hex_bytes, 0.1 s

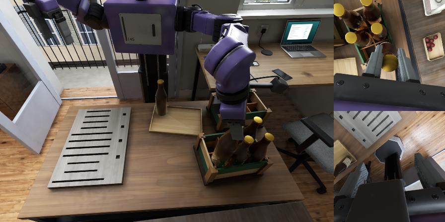R -391 257 585, 0 100 0, -90 0 43, 94. L 193 366 254, 35 93 -13, -36 0 -93, 28. Base. Camera 669, 0 75 66, 100 0 0

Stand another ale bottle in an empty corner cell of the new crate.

8008008008008008000007E9807847800800800FFF800800800
